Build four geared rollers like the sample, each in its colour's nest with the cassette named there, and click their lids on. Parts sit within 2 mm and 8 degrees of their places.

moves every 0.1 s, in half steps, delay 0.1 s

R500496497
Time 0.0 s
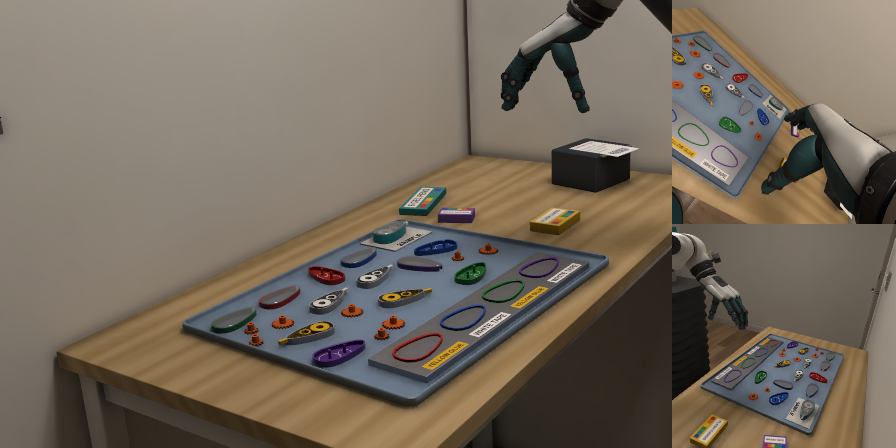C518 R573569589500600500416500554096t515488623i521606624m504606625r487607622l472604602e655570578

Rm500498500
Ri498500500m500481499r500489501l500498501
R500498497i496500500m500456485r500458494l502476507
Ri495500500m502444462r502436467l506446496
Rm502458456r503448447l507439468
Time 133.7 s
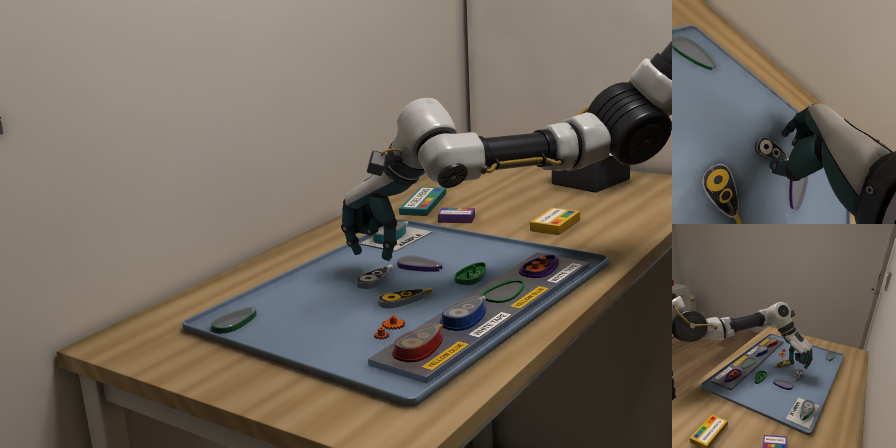C518 R502620583500600500421500562025t515519625i515575625m507543575r490540566l478539560e602576581

hold
hold
hold
R503512500
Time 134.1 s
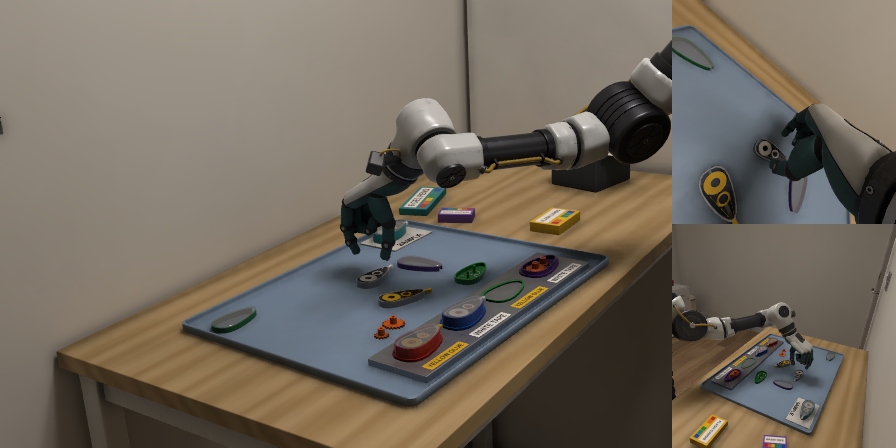C518 R503620583500600500421500562025t515519625i515575625m507543575r490540566l478539560e602576581

R503530500500498500500
R504538499
R503536497
R501526499
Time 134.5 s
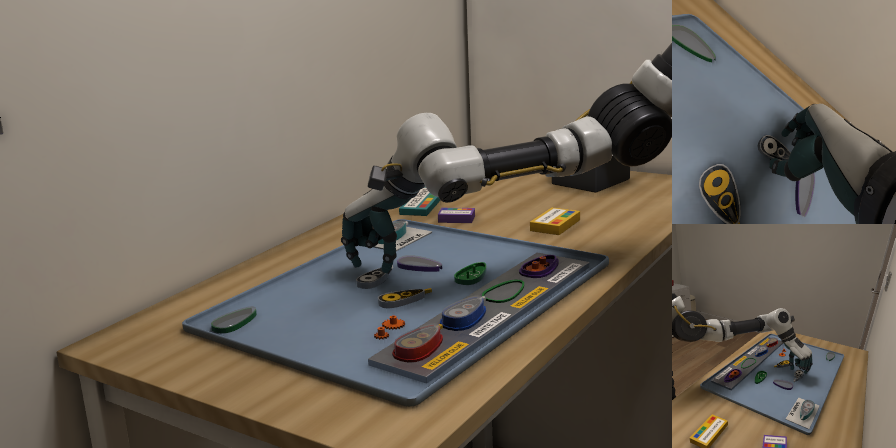C518 R503627583501600500421500561025t515519625i515575625m507543575r490540566l478539560e603577579

R501516499t500506500i500495500
R503506500
R503502500t500506500i500495500
Rt500505500i500495500
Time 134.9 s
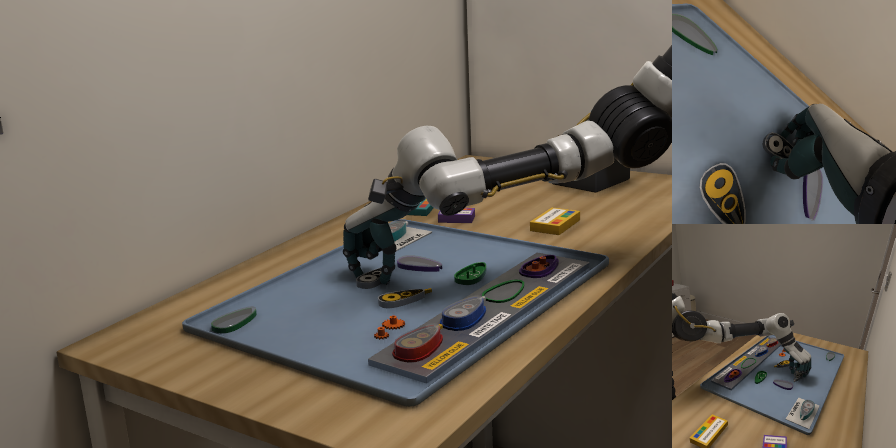C518 R502630583500600500421500561019t515523625i515571625m507543575r490540566l478539560e603577579

Rt500500499i500495500
Rt500504499i500496499m500500499r500500499l501500499
Rt500508498i501492498m500500497r500500497l501500497
Ri501493498
R504490499m500500497r500500497l501500497
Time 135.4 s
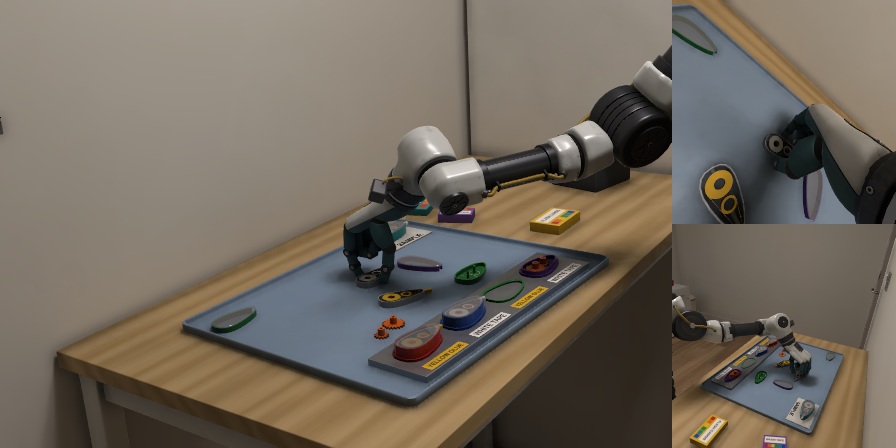C518 R502630583500600500421500561017t515525624i515570625m507543573r490540565l479539558e603577579

R504476499t501507499m500500497r500500497l501500497
R513458498i501493499m500500497r500500497
R528448497m500500497r500500497l500500498
R552450495
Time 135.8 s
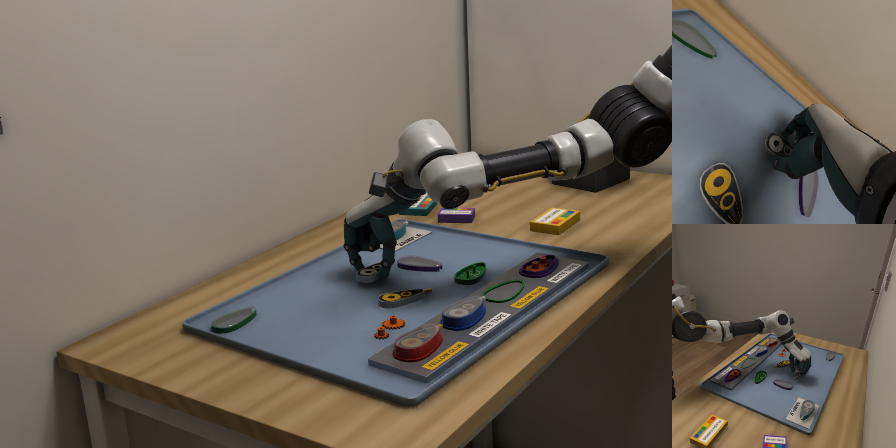C518 R504625583500600500421500561017t515525624i515569625m507543569r490540561l479539555e605578582

R578460492500502500500m500500497r500501498l500501498
R599474491
R609484489500502500500
R614492489m500501498r500501499l500501499
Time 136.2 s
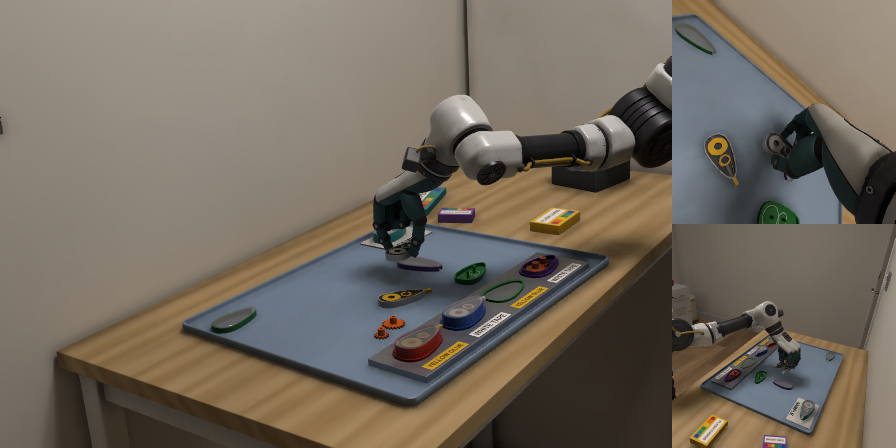C518 R520618582500600501421499562017t515525624i515569625m507543566r490541559l479540553e619582593

R616496488499502499500
R617498486
R614500486500502497500r499501499
R613502488501504499500
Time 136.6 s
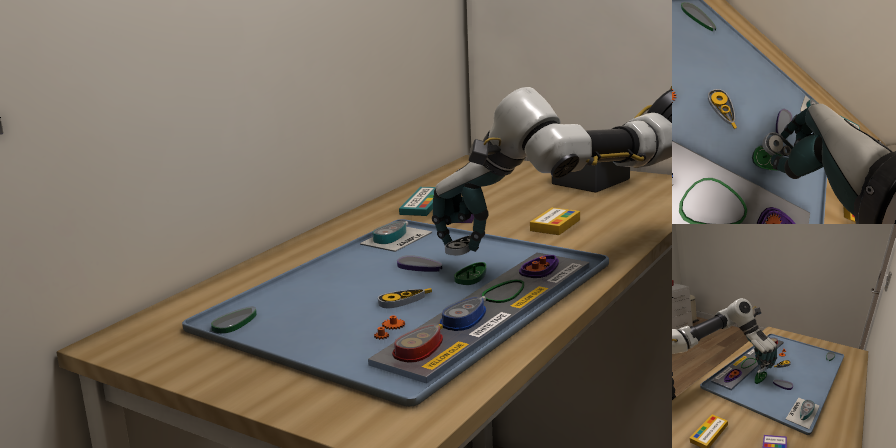C518 R543618579500600500422500562017t515525624i515569625m507544564r490541558l479541552e637584600

R607504488
R589506489
R566512492
R540514494
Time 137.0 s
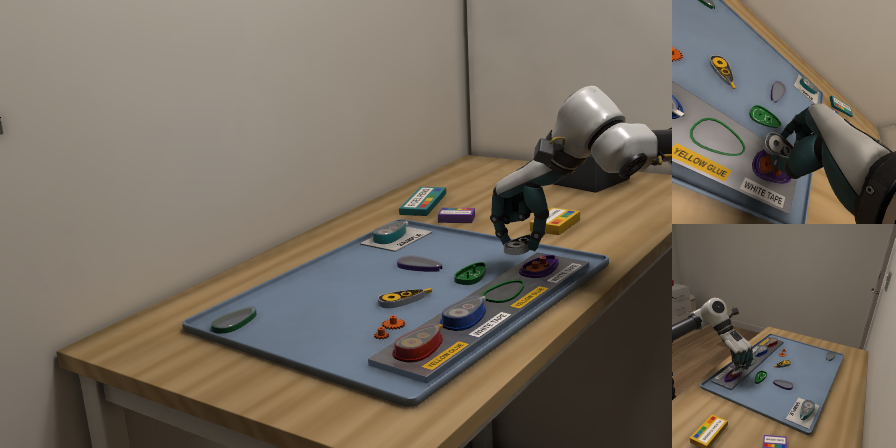C518 R564619577500600501423499564017t515525624i515569625m507544564r490542557l478541552e654585599

R518514496
R503508497
R500504497
hold
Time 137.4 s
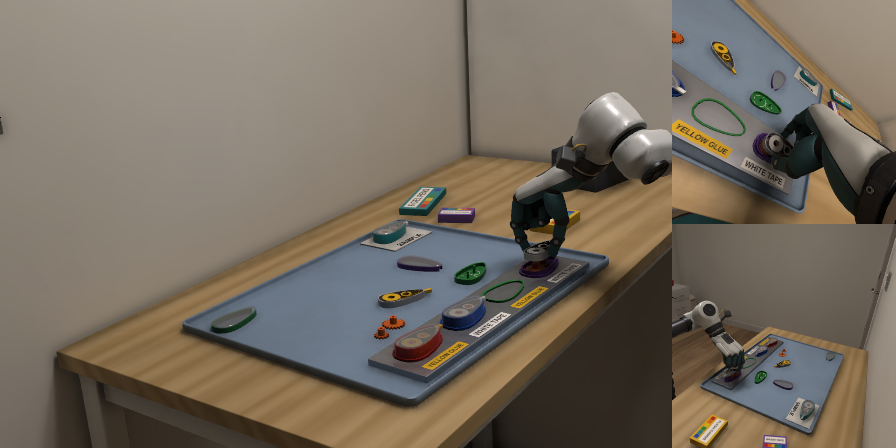C518 R567622577500600501423500564017t515525624i515569625m507544564r490542557l478541552e657586598

hold
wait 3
R497500497
hold
hold
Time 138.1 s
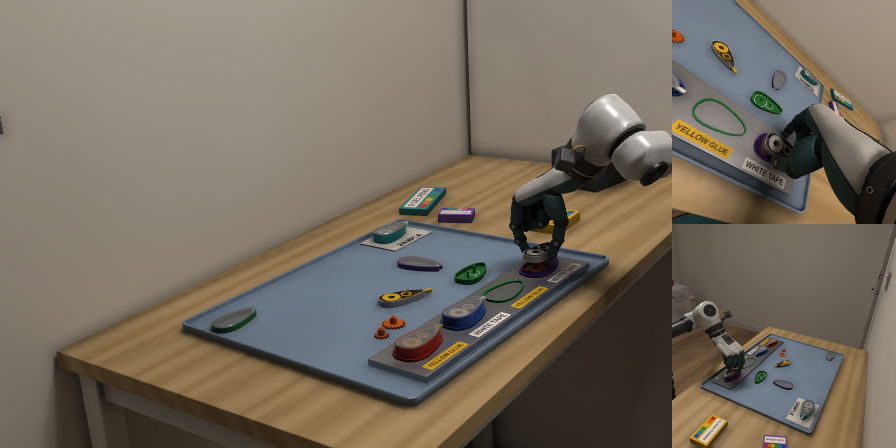C518 R567622577500600500423500564017t515525624i515569625m507544564r490542557l478541552e657586598

hold
R501498496500502500500
R501500496500504500500
R501502496500504500500
R500504497
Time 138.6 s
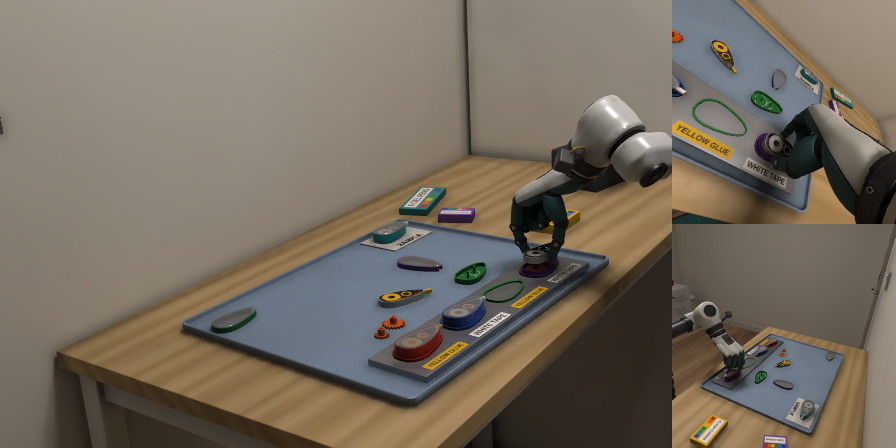C518 R567622577500600500424500565017t515525624i515569625m507544564r490542557l478541552e657586597

R500506497
R500506497
R500506497
R501506499
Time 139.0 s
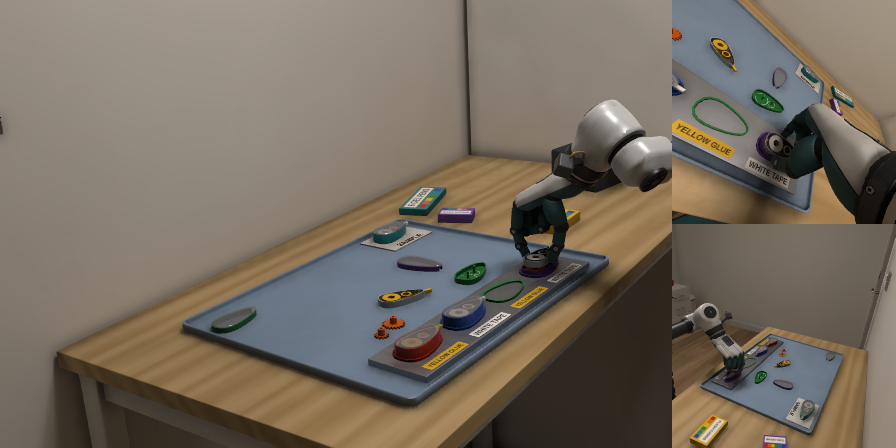C518 R567624576500600500424500565017t515525624i515570625m507544564r490542557l478541552e658587596

hold
R500500497
hold
hold
hold
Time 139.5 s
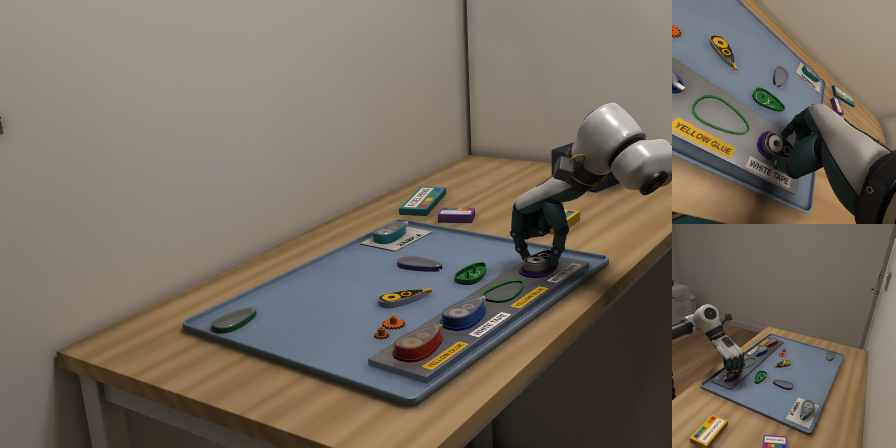C518 R567625576500600500424500565017t515525624i515570625m507544564r490542557l478541552e658587596

Rt501505499i501494499
Rt500502500i500498500
Rt500499500i500501500
Rt500497500i500503500
Rt500495500i500505500
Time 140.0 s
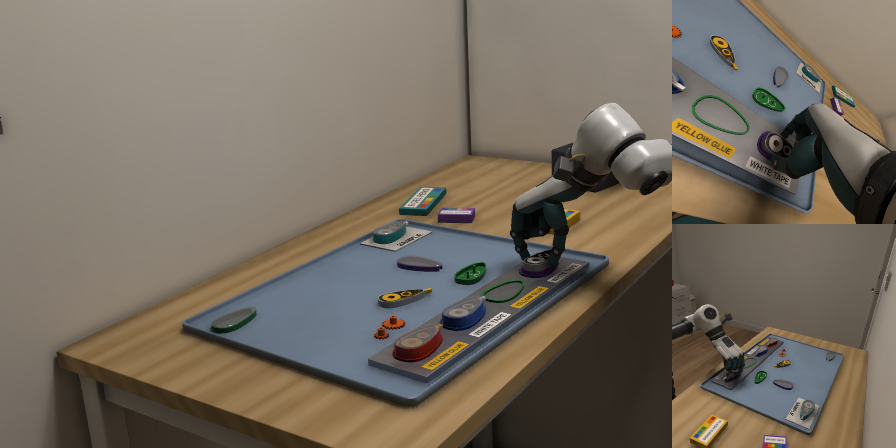C518 R567625576500600500424500565020t515523625i515571626m507544564r490542557l478541552e658587596

Rt500492500i500507500m500499504r500500502l500499502
Rt500494500i500505500m500500506l501497503
Rm500499507r500499506l500499505
Rm499500506r500500504
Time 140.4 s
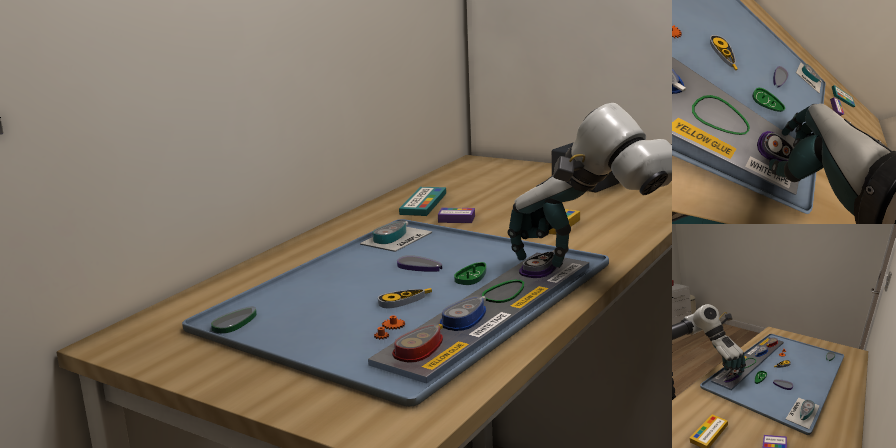C518 R567625576500600500424500565029t515516624i515578626m507544570r490541560l479539555e658587596

Rr500500503l500500502
R499496499r500500502l501500502
R499484499m500500501r500500502
R499470499500502500500
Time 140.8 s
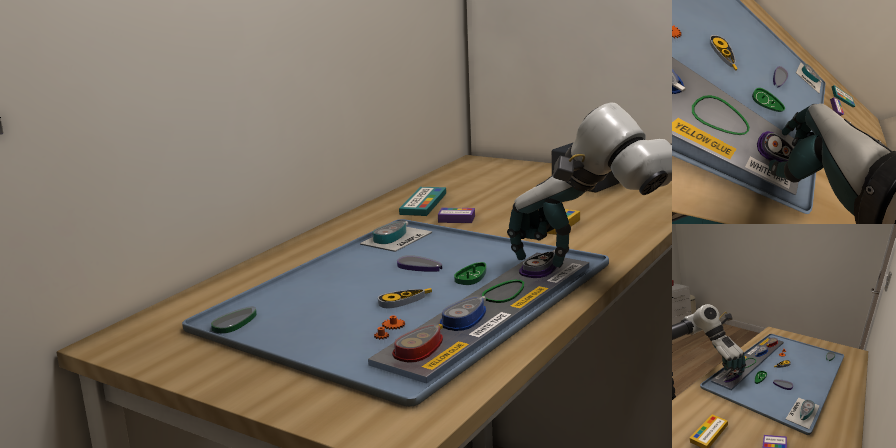C518 R567624577500600500424500565030t515516624i515578626m506543574r490541564l479539558e657586596

R489466503499512501500r500499501l500500501
R475472509497524503500r500499501l500500501
R455482517496540504500
R441488526496556507500
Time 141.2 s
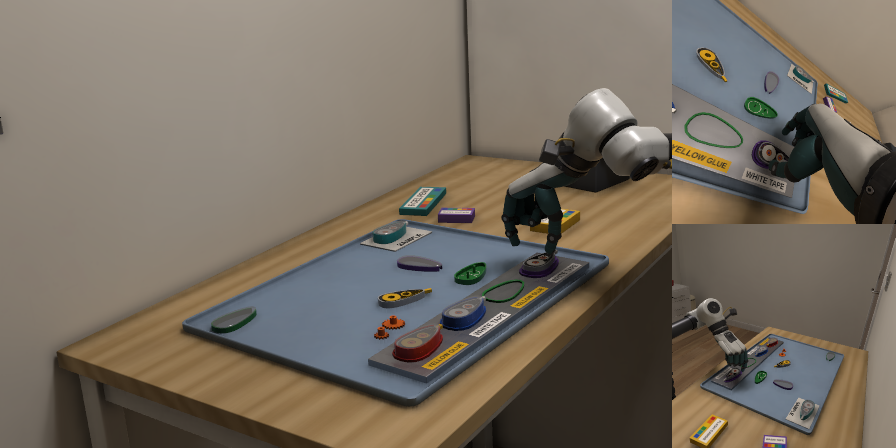C518 R562619579498600498436500576030t515516624i515578626m506543574r490540565l478539559e650586597

R428492530494568511500
R424494532496572513500
R422496530497574511500
R422496530499574513500
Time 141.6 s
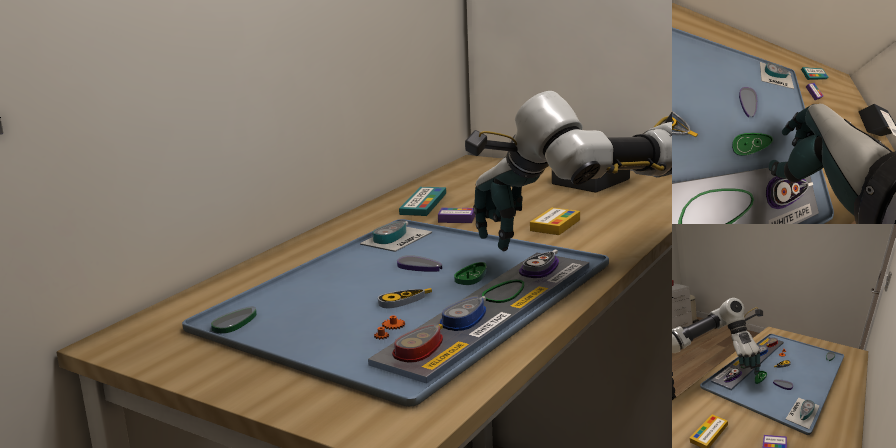C518 R547618586489599498480500598030t515516624i515578626m506543574r490540566l479539559e630586592

R422496530500574514500
R422498530503574514500
R425500530504572513500
R431502527504566513500
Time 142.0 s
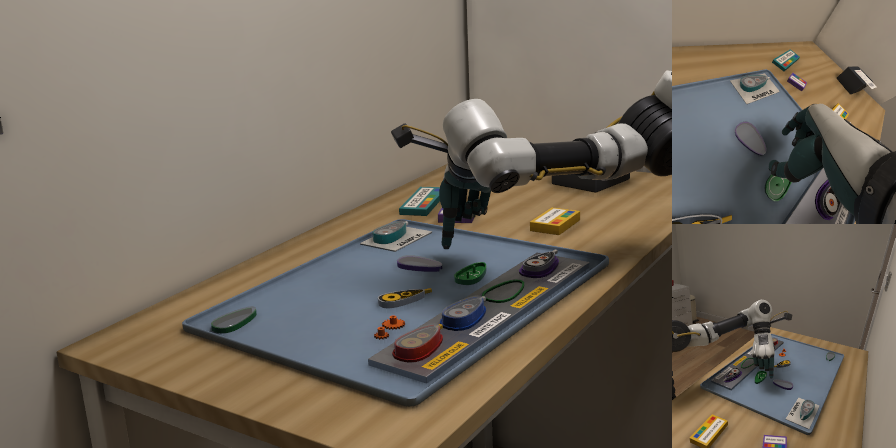C518 R530618592481598507531500595030t515516624i515578626m506543574r490540566l479539559e610581581

R445504522504554510500
R462504513504538507500
R482502507503520503500
hold
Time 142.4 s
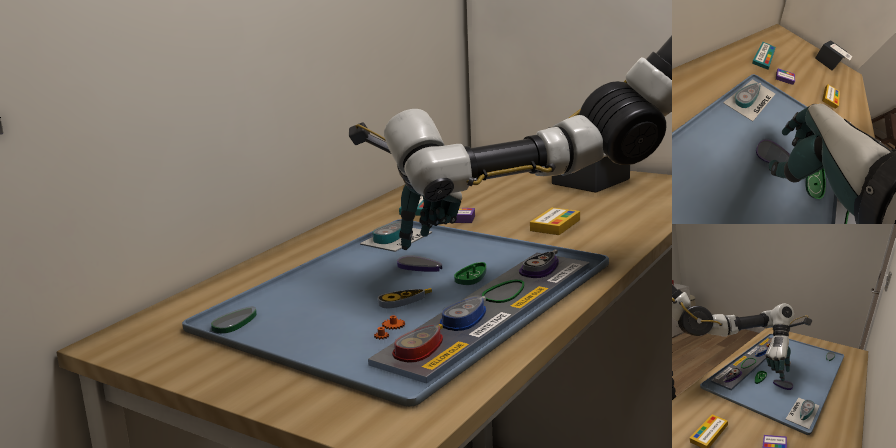C518 R521620596480597515558500582030t515516624i515578626m506543574r490540566l479539559e597574573

hold
hold
hold
hold
hold
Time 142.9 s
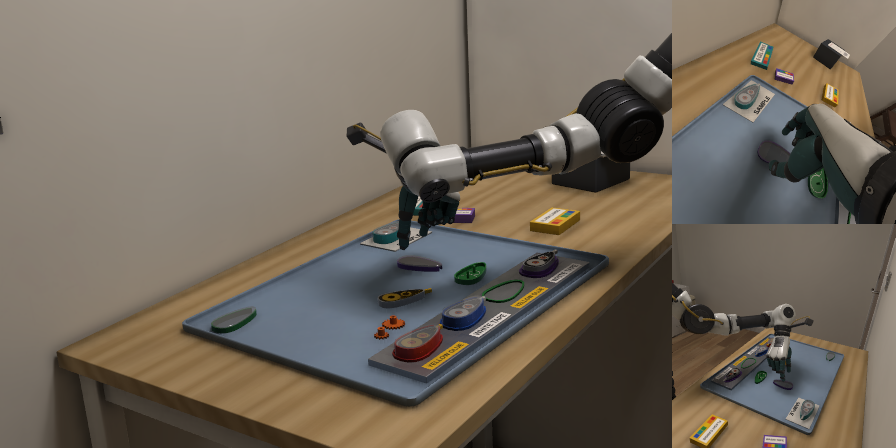C518 R521620596479597515558499582030t515516624i515578626m506543574r490540566l479539559e597574573

R504496499
R506494500
hold
hold
hold
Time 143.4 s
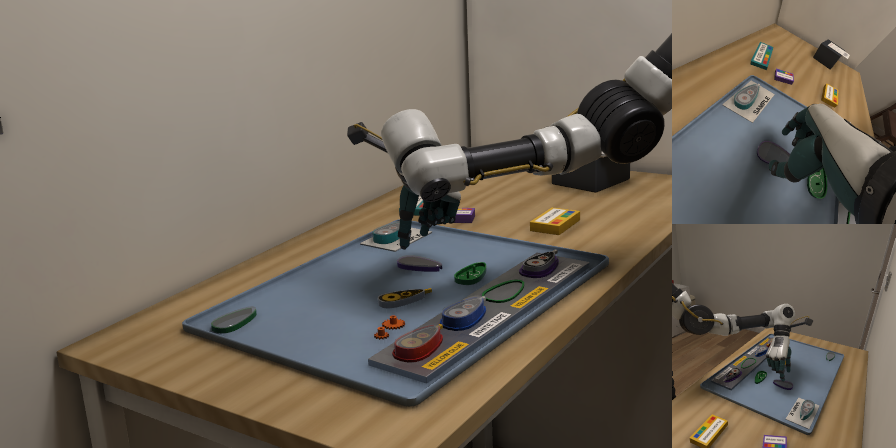C518 R522619596479597515557499582030t515516624i515578626m506543574r490540566l479539559e597574573

R501514501
R501530501
R501538499
R503536497
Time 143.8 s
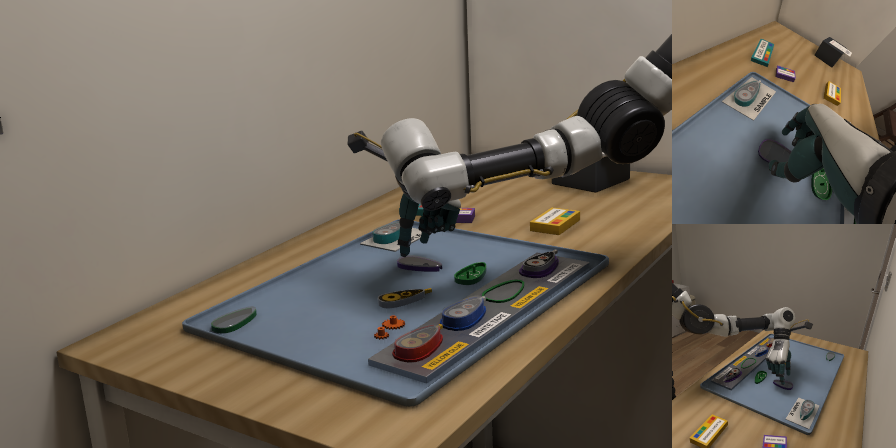C518 R521625597480597515558499582030t515516624i515578626m506543574r490540566l479539559e597574572

R504528499
R503518500t500505500i500494500
R503506500
R503500500t500505500i500494500
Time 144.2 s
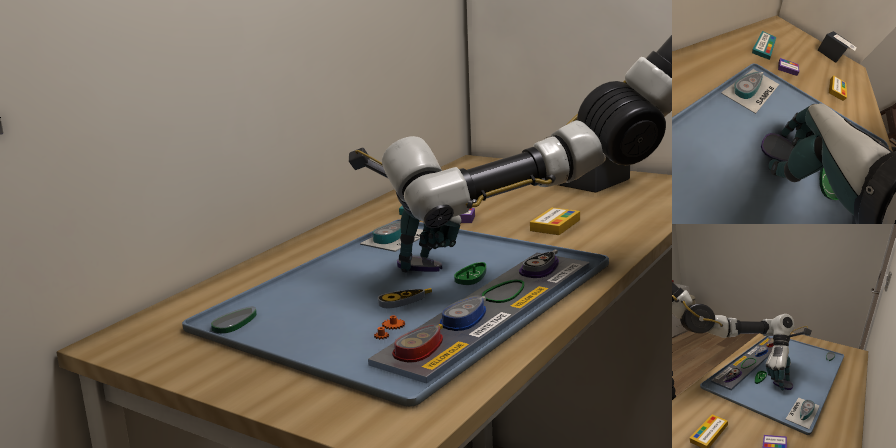C518 R521630597479597515557499582025t515518625i515574626m506543574r490540566l479539559e597574571

Rt500505500i500494500
Ri500494500
Rt500501500i500498500
Rt500506499i501494499m500500499r500500499l500500499
Rt500509498i501492498m500500497r500500497l501500497
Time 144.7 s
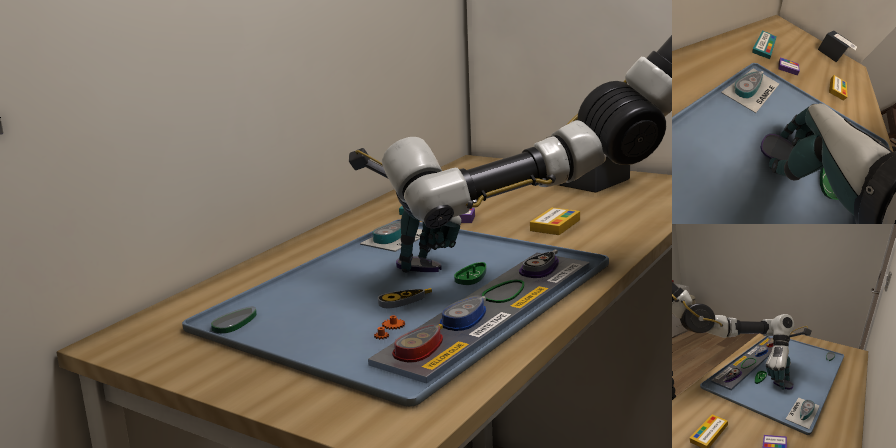C518 R521630597479597515557500582023t515519625i515571626m506543574r490540566l478539559e597574571

R503492500
R503478500t500510498i500492498m500500497r500500497
R508460497501494501500t500508499i500493499m500500497r500500497l500500498
R523446491500482500500t500506500i500494499m500500497l500500498
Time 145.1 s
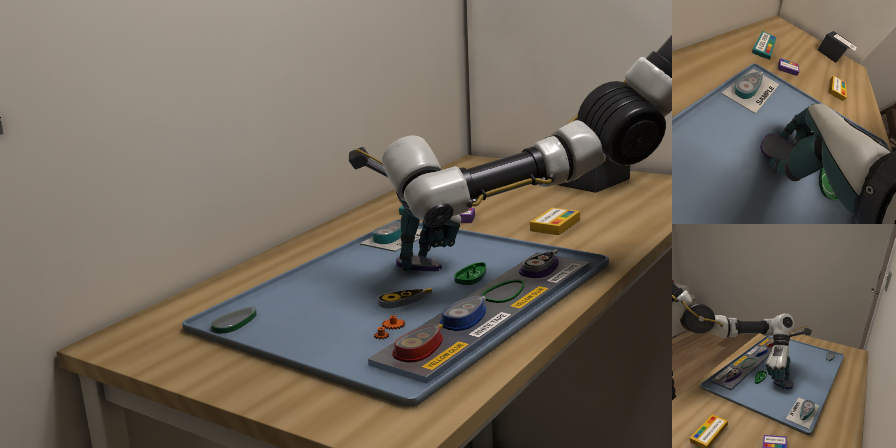C518 R521627597479597515557500582021t515520624i515570626m506543570r490540562l479539556e598575572

R539450486500468500500r500501498l500501498
R556460480500454500500t501506499
R569474475500442500500t501507499
R576484471500434500500t501508499i501493499m500501499
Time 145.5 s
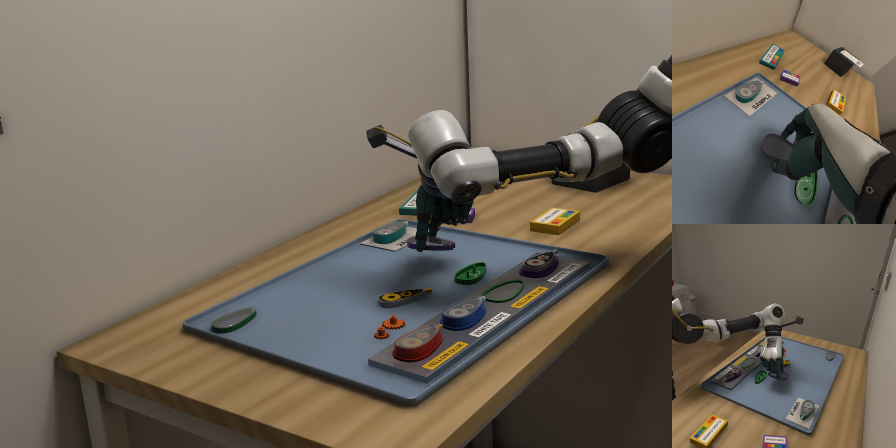C518 R530619593476597509534500594022t515520625i515570626m506543568r490541560l479540554e614583583

R579492468500428500500i501492498r500501499
R582496468500426500500t500509498i501491498m500501498l500501499
R582498468499426499500r500501498
R579498468499426499500m500500498l500501498
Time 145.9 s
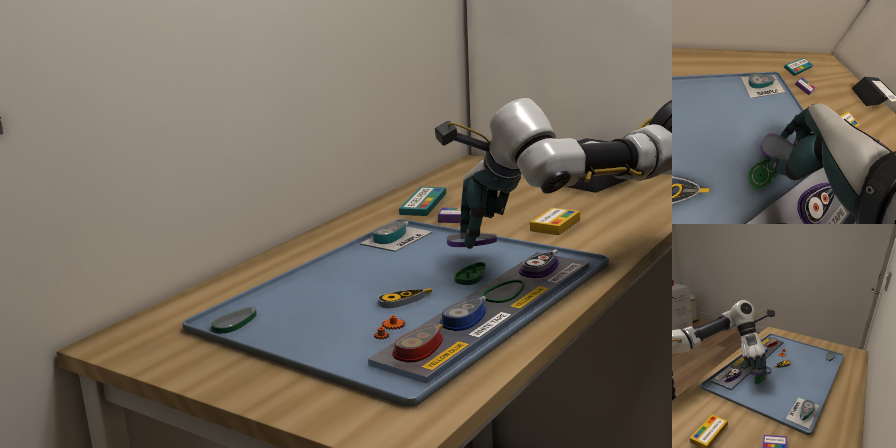C518 R546618587475597497485499599022t515520625i515570626m506544566r490542559l478541554e638586597

R576500468499428501500
R573502468499432501500
R565504471499440499500
R549508476499454499500t501507499i502492499
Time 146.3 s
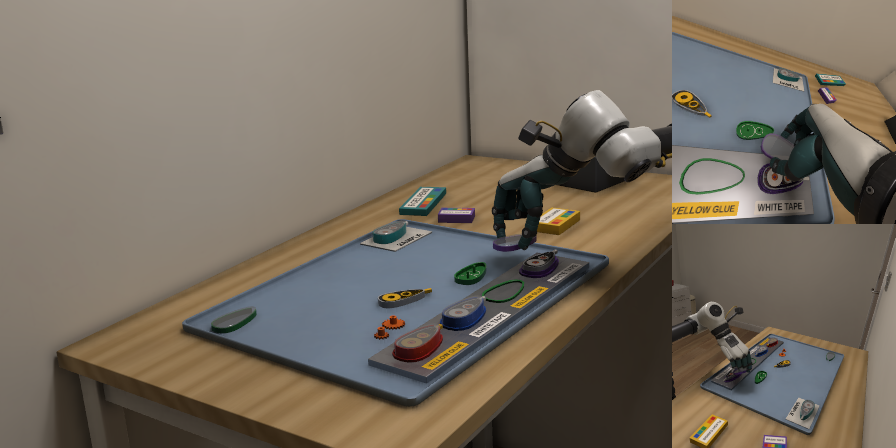C518 R561618580479597485439499579022t515520624i514570626m506544565r490542558l478541552e657579611

R531512483500468500500t501508499
R514512491t500506499i501494499l501499501
R504508496m500500501r500500501
R500504497m500500502r500499502l501499502
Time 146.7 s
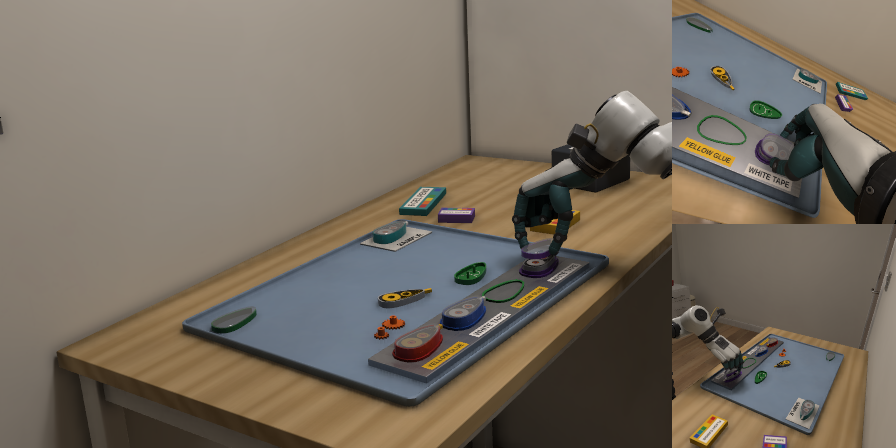C518 R567621578483597481425500566022t515520624i515570626m506544565r490542558l479541553e662576614

hold
hold
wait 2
R497498497
R496500496
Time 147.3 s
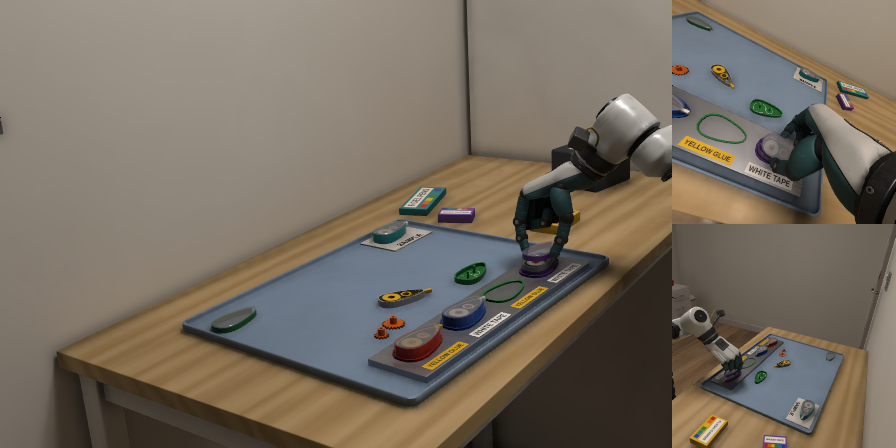C518 R567621578483597481425500567022t515520624i515570626m506544567r490541560l479540554e662576614

hold
Rt501506500m500500501l500500501
hold
hold
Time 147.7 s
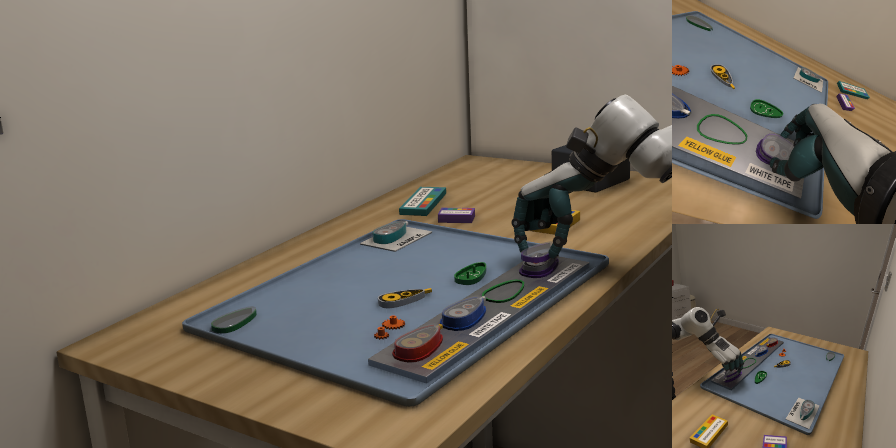C518 R567622577483597481426500567022t515520625i515570626m506544567r490541560l479540555e662576613

hold
R500498497500498500500
R499500496
R499504496500498500500
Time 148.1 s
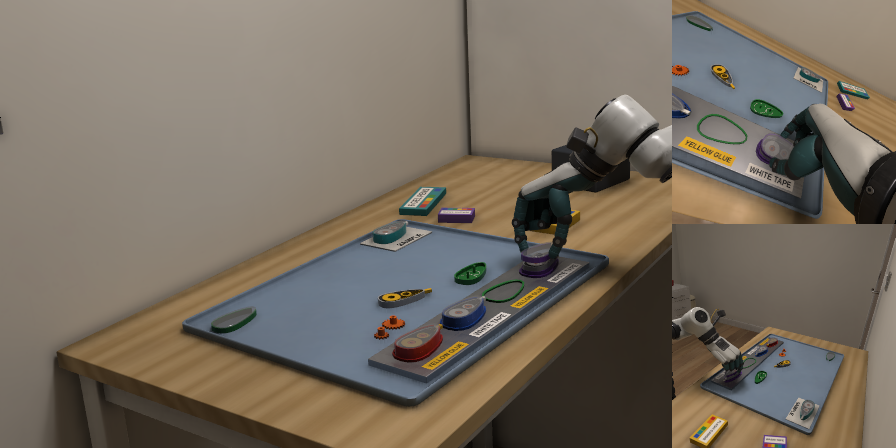C518 R567622577483597481425500566022t515520625i515570626m506544567r490541560l479540555e662576613

R499506496
R500506497
R500504497
R500506497
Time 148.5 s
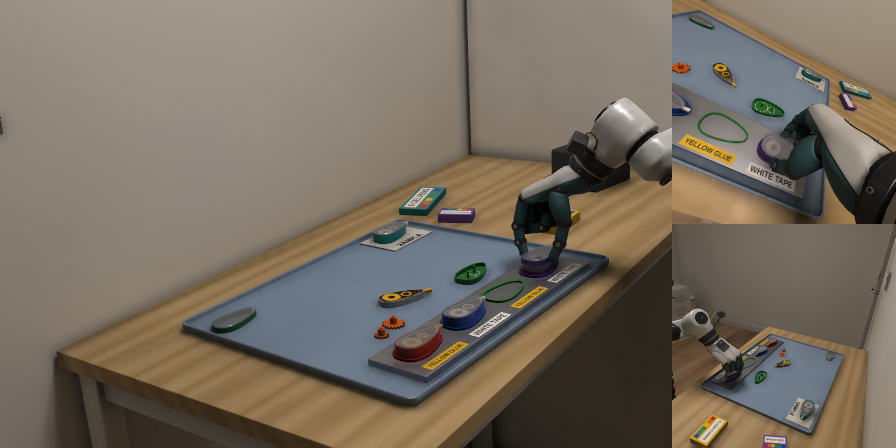C518 R567623577483597481425500566022t515520625i515570626m506544567r490541560l479540555e663576613

R500506497
hold
hold
hold
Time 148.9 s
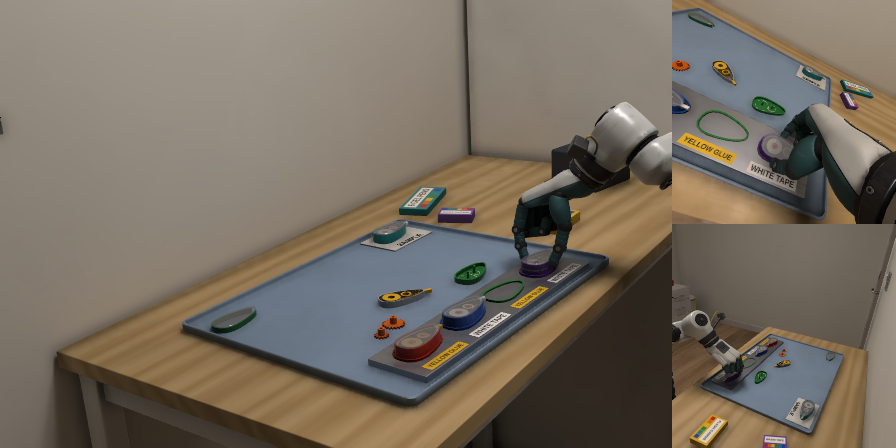C518 R567624577483597481425500566022t515520625i515570626m506544567r490541560l479540555e663577612

Rt500504499i500497499
Rt500501500i500499500
Rt500498500i500502500
Rt500496500i500504500
Rt500492500i500509500m500500501r500500501l500500501
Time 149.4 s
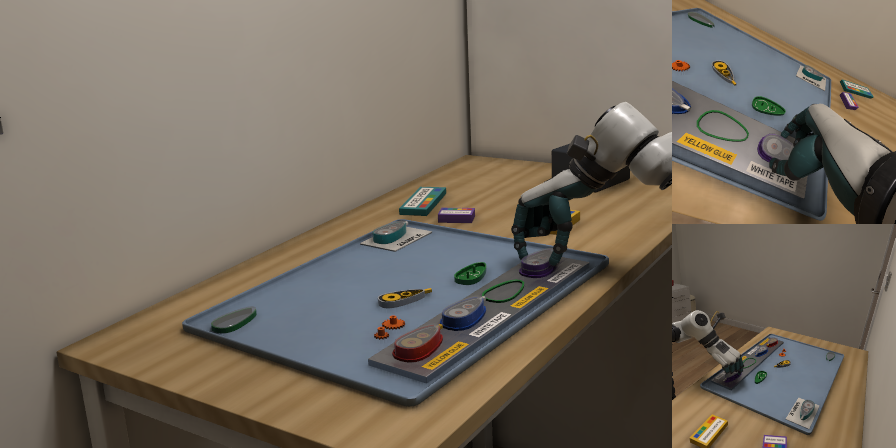C518 R567624577483597481425500566025t515518625i515572626m506544568r490541560l479540555e663577612

Ri500509500m500499504r500500502l500500502
Rt500497500i500505500m500499505r500500503
Rt500501500m500500505r500500503l500500502
R500494497l500500502
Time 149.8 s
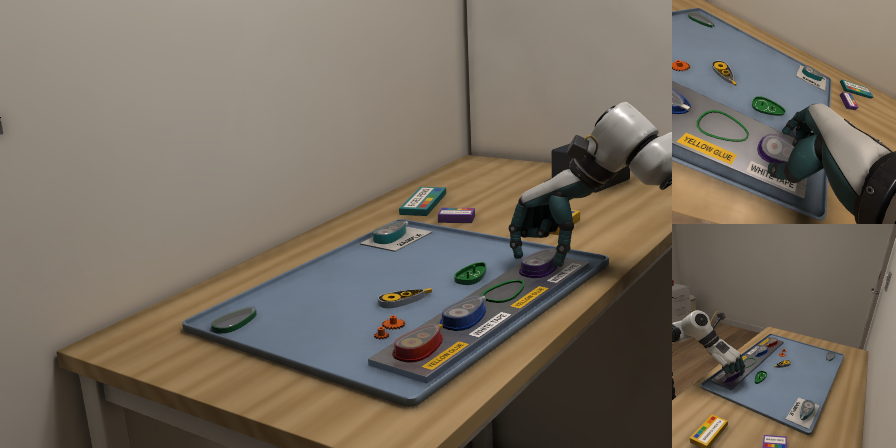C518 R567624577483597481425500566034t515513625i515580626m506543572r490541563l478540557e663577612

R500482497r500500502
R494474503
R482478516l501499501
R471488524r500499501
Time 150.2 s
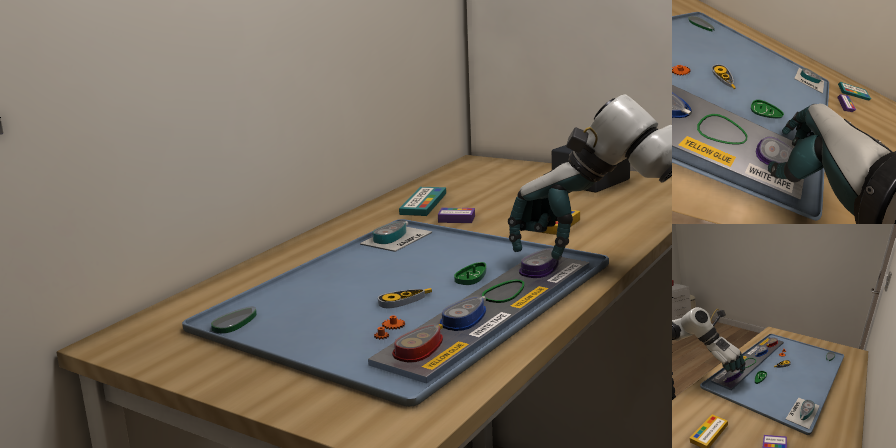C518 R566621579483597481425500566033t515514625i515580626m506544574r490541565l478540559e660574617

R469498526
R479502519r500499501
R490504507
R497506500
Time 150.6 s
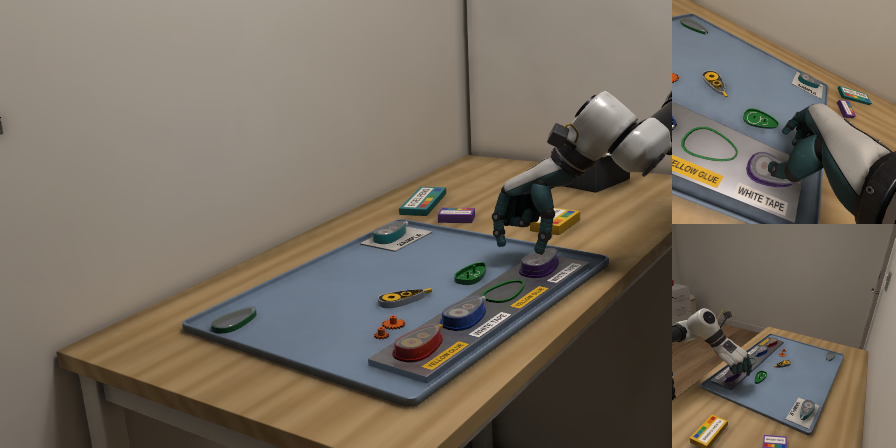C518 R561621583483597481425500566033t515514625i515580626m506544574r490540566l479539559e653568624

R499508496
R500510497
R500512497
R501518499
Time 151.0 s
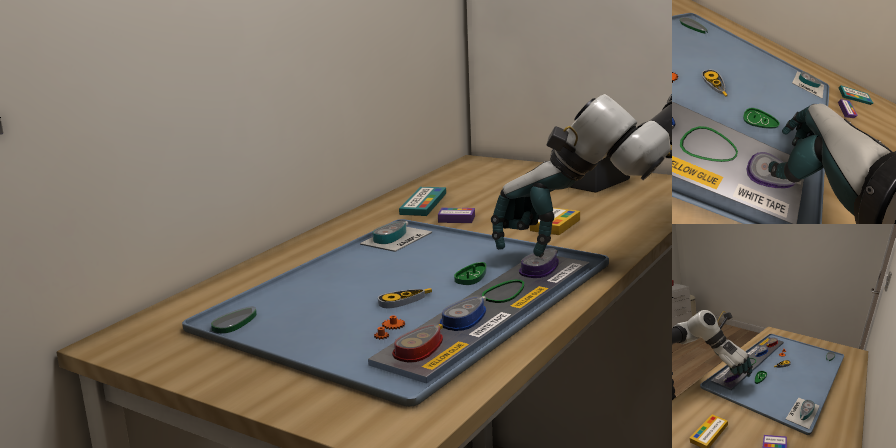C518 R561622583483597480424500566033t515514625i515580626m506544574r490540566l479539559e653569623

R499522499t500499500
R500522500
Rt501499500
Rt501498500
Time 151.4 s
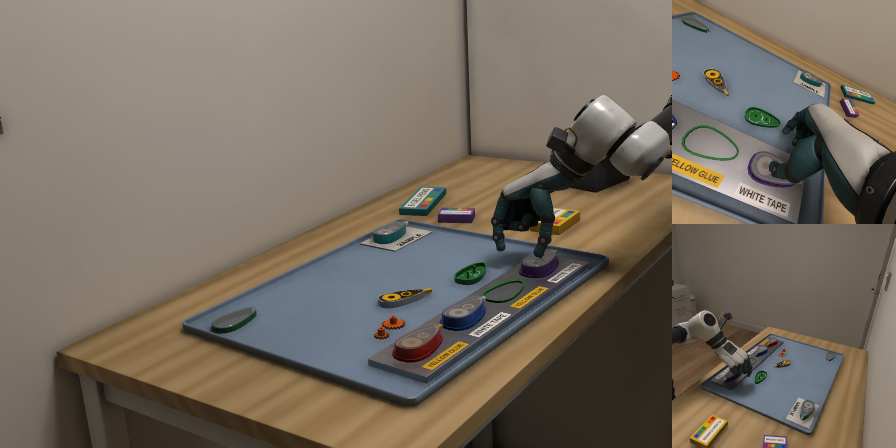C518 R561623582484596479424501565032t514515624i515580626m506544574r490540566l479539559e653569623

R500522503
Rt501498501
R501520501t502498501
R501506501
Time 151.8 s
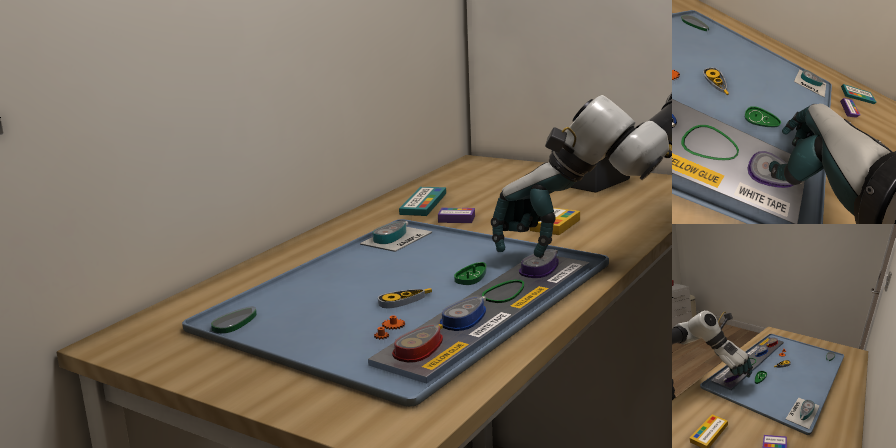C518 R561623582484597479424502565032t515515623i515580626m506544574r490540566l479539559e653569623

R499490501t501501501i500497499
R482480496508498500500t500502501i500495500
R462474490514494494500t500507500i501492499m500500497r500500497l500500498
R436478485520488489500t500508499i501493499
